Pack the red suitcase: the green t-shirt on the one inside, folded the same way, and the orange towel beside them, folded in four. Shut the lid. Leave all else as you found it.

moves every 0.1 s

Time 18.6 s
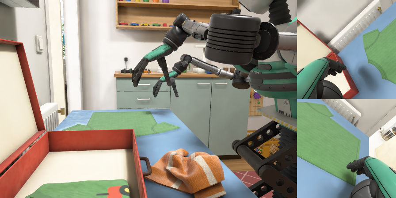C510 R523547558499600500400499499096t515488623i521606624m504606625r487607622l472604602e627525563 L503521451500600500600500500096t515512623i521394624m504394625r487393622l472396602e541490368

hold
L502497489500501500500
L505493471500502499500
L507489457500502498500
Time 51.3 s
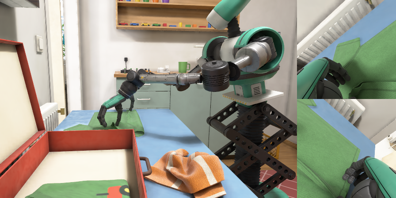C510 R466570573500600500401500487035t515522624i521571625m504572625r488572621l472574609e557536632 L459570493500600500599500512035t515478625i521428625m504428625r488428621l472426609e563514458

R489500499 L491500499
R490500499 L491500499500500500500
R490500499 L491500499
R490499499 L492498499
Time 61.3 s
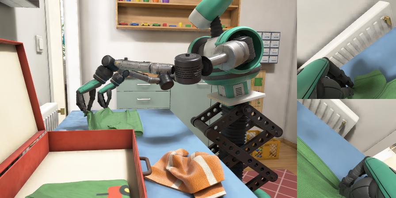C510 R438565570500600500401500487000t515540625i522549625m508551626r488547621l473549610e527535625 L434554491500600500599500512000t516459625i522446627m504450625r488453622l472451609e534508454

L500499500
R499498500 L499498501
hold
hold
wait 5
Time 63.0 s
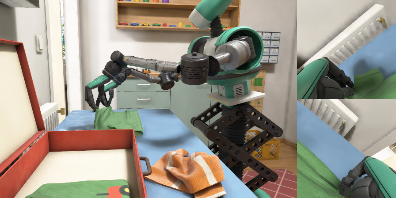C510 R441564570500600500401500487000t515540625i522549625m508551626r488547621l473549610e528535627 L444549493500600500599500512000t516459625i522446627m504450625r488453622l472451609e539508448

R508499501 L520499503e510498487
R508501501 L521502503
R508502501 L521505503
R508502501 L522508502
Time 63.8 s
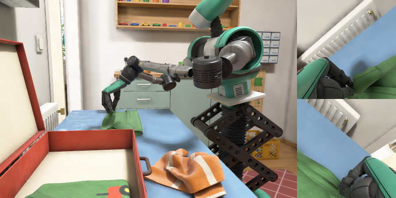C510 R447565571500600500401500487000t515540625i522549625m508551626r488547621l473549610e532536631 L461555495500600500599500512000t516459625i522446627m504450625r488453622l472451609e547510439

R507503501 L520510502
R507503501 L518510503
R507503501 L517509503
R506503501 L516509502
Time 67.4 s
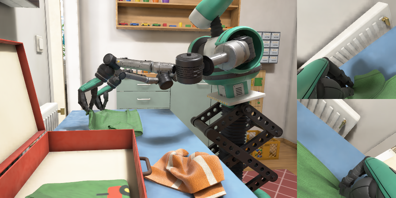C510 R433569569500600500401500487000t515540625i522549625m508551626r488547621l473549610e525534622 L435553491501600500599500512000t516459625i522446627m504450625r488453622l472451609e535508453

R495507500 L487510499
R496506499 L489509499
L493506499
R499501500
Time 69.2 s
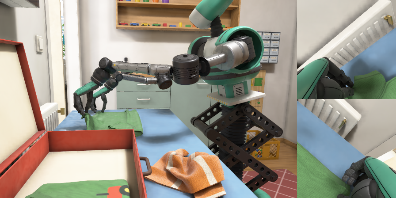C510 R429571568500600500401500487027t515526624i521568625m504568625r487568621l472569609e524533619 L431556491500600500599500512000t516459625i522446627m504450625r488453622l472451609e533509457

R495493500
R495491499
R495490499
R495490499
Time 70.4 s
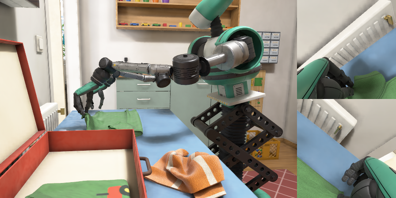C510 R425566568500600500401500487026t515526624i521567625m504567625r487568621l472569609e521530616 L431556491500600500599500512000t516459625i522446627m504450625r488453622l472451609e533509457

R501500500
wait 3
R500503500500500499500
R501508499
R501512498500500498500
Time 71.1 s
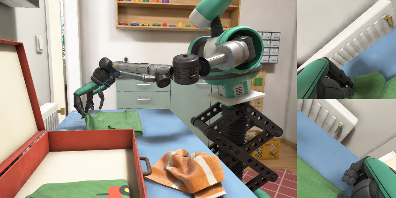C510 R426568568501600500401501487026t515526624i521567625m504567625r487568621l472569609e521530616 L431556491500600500599500512000t516459625i522446627m504450625r488453622l472451609e533509457

R501513497501500497500
R501511498501500497500
R501510498500500498500
hold
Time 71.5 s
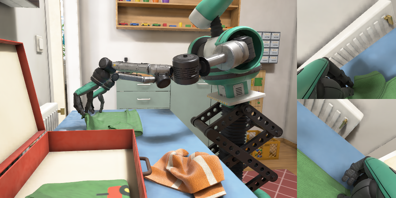C510 R426573567505600501401505487026t515526624i521567625m504567625r487568621l472569609e521530614 L431556491500600500599500512000t516459625i522446627m504450625r488453622l472451609e533509457

hold
R501501500
hold
Ri500501500
hold
R501501500t500505500i500495500m500495500r500495500l500495500
R502501500i500496500
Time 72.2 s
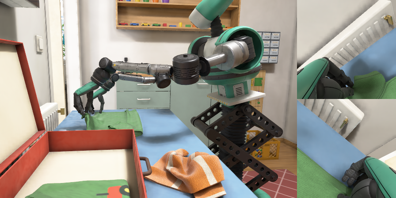C510 R426573567505600500401505487024t515527624i521567625m504566625r487567621l472568609e521530614 L431556491500600500599500512000t516459625i522446627m504450625r488453622l472451609e533509457

R503501501t500505500i500495500m500495500r500495500l500495500
R504501501t500504500i500495500m500495500r500495500l500495500
R504501501t500504500i500495500m500495500r500495500
R504502501t500504500i500494500m500495500r500495500l500496500
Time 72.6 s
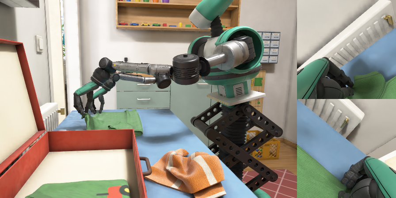C510 R427573567505600500401505487012t515533624i521561626m504560625r487560622l472562609e522531614 L431556491500600500599500512000t516459625i522446627m504450625r488453622l472451609e533509457

R504502501t500504500i500494500m500495500r500495500l500496500
R504502501t500504500i500494500m500495500r500495500l500495500
Rt500504500i500494500m500494500r500495500l500495500
Rt500504500i500493499m500494499r500495500l501495500
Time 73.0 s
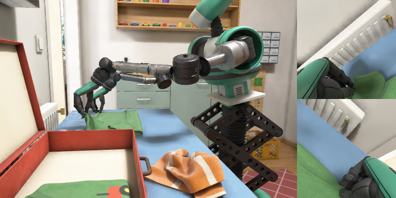C510 R428573567505600500401504487001t515538624i521554626m504554626r487554622l472556609e522532615 L431556491500600500599500512000t516459625i522446627m504450625r488453622l472451609e533509457

Rt500504500i500493498m500494499r500495500l501495500
Rt500505500i500494498m500494499r500495500l500495500
Rt501509497i499494498m500496498r500496500l500496500
Rt503525489i498485494m501492495
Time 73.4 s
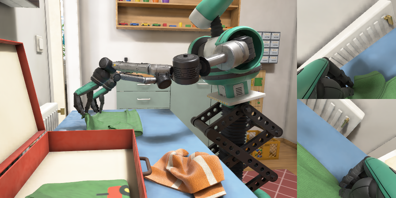C510 R428573567505600500401505487000t515538625i521552626m503551627r487548622l472550609e522532615 L431556491500600500599500512000t516459625i522446627m504450625r488453622l472451609e533509457

Rt505538479i497477489m502488493
Rt506541477i498476488m502487493
hold
hold
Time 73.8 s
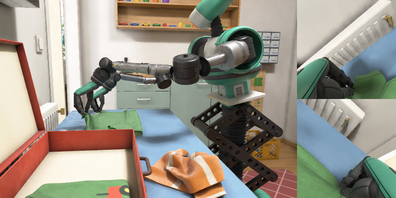C510 R429573567505600500401505487000t515542624i522550626m503550626r487547622l472549609e522532615 L431556491500600500599500512000t516459625i522446627m504450625r488453622l472451609e533509457

Rt506538478i497476488
Rm503488494
hold
hold
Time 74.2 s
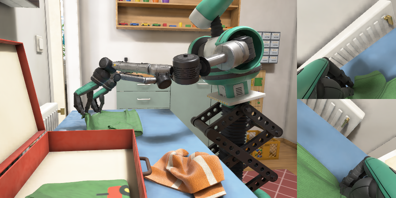C510 R428573567505600500401505487000t515543624i521550626m506550626r487547622l472549609e522532615 L431556491500600500599500512000t516459625i522446627m504450625r488453622l472451609e533509457

Rm499487493
Rt505538478
hold
hold
R502496501500500501500 L502498501
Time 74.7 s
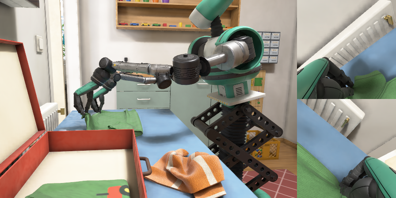C510 R428573567505600500401505487000t515543624i521551626m505550626r487547622l472549609e522532615 L431556491500600500599500512000t516459625i522446627m504450625r488453622l472451609e533509457

R503489501500500504500 L504496501
R505484501499500506500e505501515 L506495501
R507482501499500507500 L507494501
R509484502499500508500 L508494501
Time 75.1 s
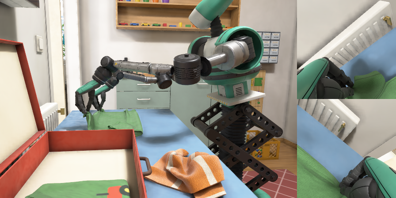C510 R430568567498600500401498487000t515543624i521551626m505550626r487547622l472549609e524532620 L433555491500600500599500512000t516459625i522446627m504450625r488453622l472451609e534509455

R510487501499500508500 L508494501
R510491501499500507500 L507495500
R509494501499500506500 L505496500
R506497501 L503498500
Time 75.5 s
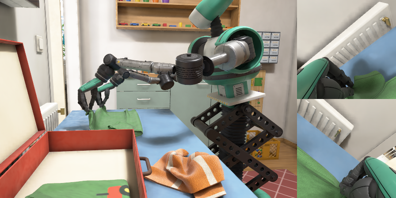C510 R433563568488599498402487487000t515543624i521551626m505550626r487547622l472549609e528535626 L436553491500600500599500512000t516459625i522446627m504450625r488453622l472451609e535508453

hold
hold
R500500500500500500500
hold
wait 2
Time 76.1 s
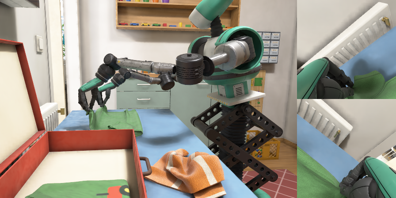C510 R434563568486599498402486487000t515543624i521551626m505550626r487547622l472549609e529535626 L436552491500600500599500512000t516459625i522446627m504450625r488453622l472451609e535508453

R503499500500500502500 L505497501500500502500e503497493
R506498500499500503500 L509495501500500504500
R508497501499500504500 L513494501500500505500
R508496502499500505500 L515494502500500506500
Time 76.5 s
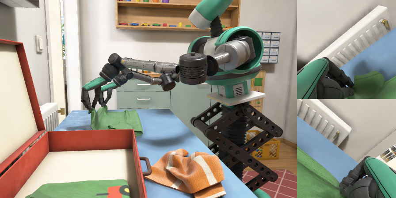C510 R436562568482598497402482487000t515543624i521551626m505550626r487547622l472549609e530536628 L439551492495600500599505512000t516459625i522446627m504450625r488453622l472451609e538508449

R509498502500500505500 L516495502499500506500
R510499501500500505500 L517496502499500507500
R510499501499500506500 L518497502499500507500
R511499501499500507500 L519498503499500508500
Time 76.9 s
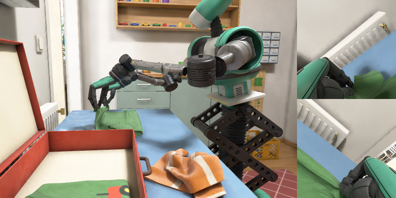C510 R439562568476597497404475487000t515543624i521551626m505550626r487547622l472549609e534538632 L445549493486599498598514512000t516459625i522446627m504450625r488453622l472451609e543509443

R511500502499500507500 L518500502499500508500
R511500502499500507500 L518503502499500509500
R511502502499500507500 L517506502499500509500
R511503501499500508500 L518507502499500509500
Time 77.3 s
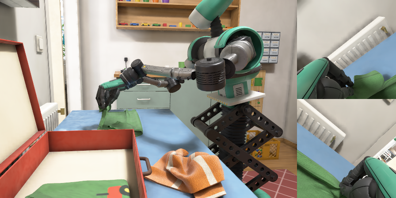C510 R443562569466594496407466488000t515543624i521551626m505550626r487547622l472549609e540540636 L452550493474597497596526512000t516459625i522446627m504450625r488453622l472451609e550512438

R511504501499500508500 L518508502499500509500
R511504501499500508500 L518510503498500510500e515506492
R511504501499500508500 L518511503498500510500e514506493
R511504501498500508500 L518510502499500510500
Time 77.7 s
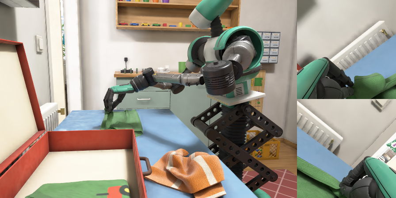C510 R447564570455589494412454488000t515543624i521550626m505550626r487547622l472549609e546543639 L459554494460591495591541512000t516458625i522446627m504449625r488453622l472451609e556515435

R510504502498500507500 L519511502499500509500
R509504501499500507500 L519511502499500509500
R509504501499501507500 L519511503499500509500
R509505501499500507500e513504504 L519511503499500508500
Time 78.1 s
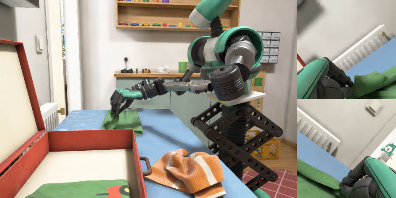C510 R451565570446584493417446490000t515543624i521550626m505550626r487547622l472549609e552545640 L466558495448585494585552511000t516458625i522446627m504449625r488453622l472451609e562518432

R509505501499500507500e512503504 L518510503499500508500
R508505501500500506500e512503503 L517510502499500507500
R507505500499500505500 L515510501499500507500
R506503501499500505500 L514509501499500506500
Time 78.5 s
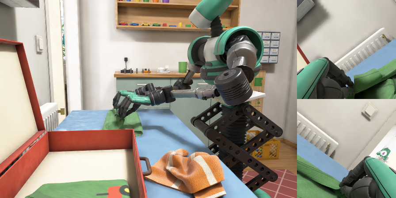C510 R453567570440580492421439490000t514543624i521550626m505550626r487547622l472549609e557547642 L473562496440580493579560510000t516458625i522445627m504449625r488453622l472451609e567521432

R506504501499500505500 L513509502499500505500
R505503501500500504500 L511507502499500504500
R503502500 L507505501499500503500
R501501500500500501500
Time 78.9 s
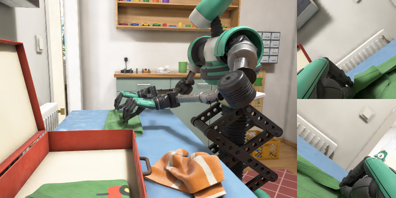C510 R455568571436577492424436490000t514543624i521550626m505550626r487547622l472549609e561548642 L476564497436576492576564510000t516458625i522445627m504449625r488453622l472451609e569524432

L500500500
hold
hold
hold
R500499500500500497500 L501500500501500497500
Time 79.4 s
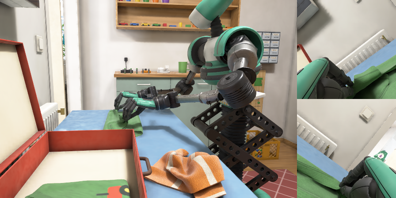C510 R455568571436577492424436490000t514543624i521550626m505550626r487547622l472549609e561548642 L476564497436577492576564510000t516458625i522445627m504449625r488453622l472451609e569524432

R499499500501500493500 L501500500501500493500
R499499500501500490500 L502500500501500489500
R499501500502500488500 L502500500502500487500e494490497
R499500500502500486500 L503500500502500486500
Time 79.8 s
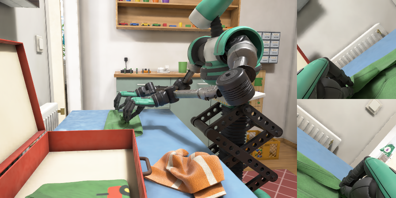C510 R455569570448585493416447489000t514543624i521551626m505550626r487547622l472549609e557546642 L477565497448585494585552511000t516458625i522445627m504449625r488453622l472451609e568521431

R498500500502500485500 L503501500502500485500
R498500500502500484500i497475487 L503501500502500485500
R499500500502500484500 L503501501502500485500
R499499500502500485500 L502501501502500485500
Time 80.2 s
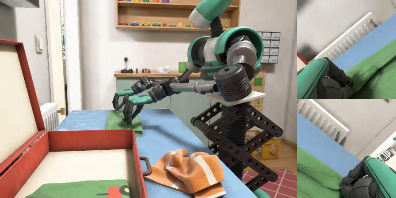C510 R455569571467594495406467488000t515544624i522551626m505550626r487547622l472549609e549543641 L479566497467594496594533512000t516458625i522446627m504449625r488453622l472451609e566518430

R499500500502500486500 L502501501502500486500
R498500500502500488500 L502501500501500488500
R499500500501500491500 L502501500501500491500
R500500500501500495500 L501500500501500495500
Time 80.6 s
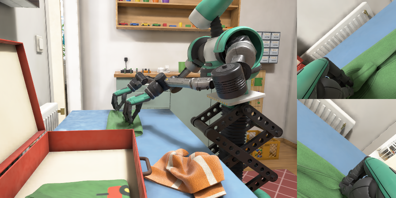C510 R455570571482598497402482488000t515544624i522551626m505550627r487547622l472549609e544541639 L480567497482598498597519513000t516458625i522446627m504449625r488453622l472451609e563517431

hold
R500499500 L500500500500500499500
L500500500
hold
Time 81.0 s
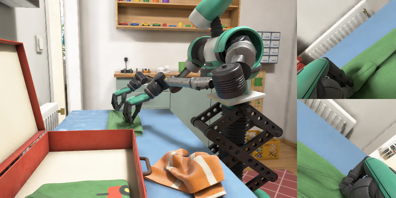C510 R455569571482598498402482487000t515544624i522551626m505550627r487547622l472549609e543541638 L480567497483599498598517513000t516458625i522446627m504449625r488453622l472451609e563517431

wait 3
R501500500500500497500t505531482i497480490m500489493r500502500l499502501 L501500500500500498500t504463480i497523490m501508496r500497500l500498500
R502500500500500495500t502511494i499495496m499502497r499511501l498508501 L502500500500500495500t502484492i498508496m500497499r499489501l499493501
R502499500501500494500t501487500i500513500m499515500r498523502l499519501 L502499500501500494500t500510499i499489500m500488500r499479501l499481501
R502500500501500494500t500477502i499519500m499518500r500517500l500522500e492495498 L501499500501500494500t499520500i500484499m499482501r500483500l500480500
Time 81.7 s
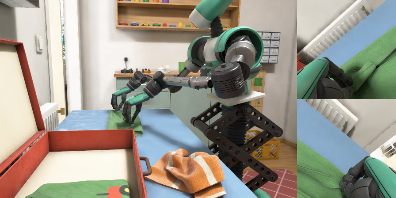C510 R456570571487599498402486487000t514545622i522553626m505554625r487553622l471554610e542541638 L481567497487599498598513513000t516458624i521444627m505447624r487446622l472446610e562516431

R501499500501500494500t501474502i498519499m500518499r502509499l501514499 L501500500501500494500t499524500i500483498m500481501r501486499l501487499
R501500501501500493500t500486501i499511499m500509499r501506499l501507499 L501500501501500494500t499514500i500490498m500489500l501493499
R501500500501500493500t500496500i500503500m500503500l501503499 L502500501501500494500t500504500i500497500m500497500l501496499e495495501
R502500500501500494500t500501500 L503500500501500494500
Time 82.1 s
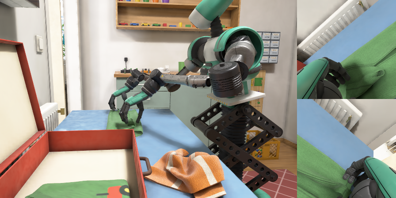C510 R456570571497600500401497487036t515521624i521572625m504572625r487570622l472573609e539539636 L482567498496600500599504513036t515479624i521427625m504428625r488429621l472428609e560515432

R506499500m500499500 L506500500i500501500
R510499501i500499500 L510501501500500498500i500501500l500499500
R512500502 L512500502
R512500502 L513500502
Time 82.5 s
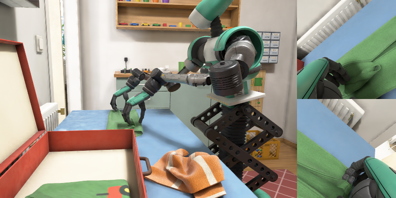C510 R460570571499600500401499487034t515522624i521571626m504572625r487571622l472574609e540539637 L485567498500600500599500513035t515478625i521428625m504429625r488429621l473426609e561515431

R512500502 L513500501
R511500502 L513501502
R511500502 L513500502
R512500502500500499500 L513500502
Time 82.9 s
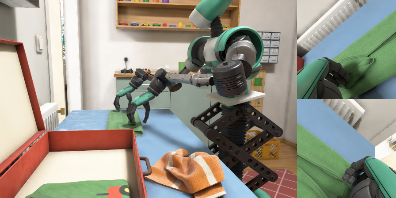C510 R464570572499600500401499487034t515522624i521571625m504571625r487571622l472574609e542540640 L491568499500600500599500513035t515478625i521428626m504429625r488429621l473426609e563515430

R512499501 L513500501
R512500501 L513501501
R512500501 L513500502
R511499502 L512499501
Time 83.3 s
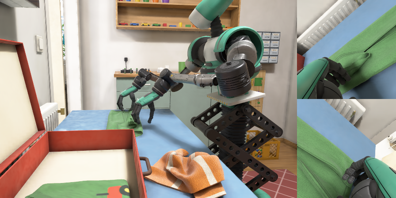C510 R469570572500600500401500487034t515522624i521571625m504571625r487571622l472574609e545540642 L496568499500600500599500513035t515478625i521428626m504429625r488429621l473426609e566514429

R509493502 L509492500
R506486503 L506485498
R504481503 L503480497
R504480503 L503480496
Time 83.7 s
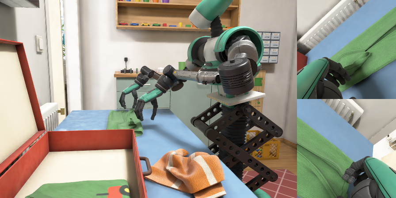C510 R472565573500600500401500487034t515522624i521571625m504571625r487571622l472574609e545539644 L498563499500600500599500513035t515478625i521428626m504429625r488429621l473426609e567513428

R504481502 L503480496
R504480503 L503480496
R503477504 L501478494e502487495
R502473505 L499476492
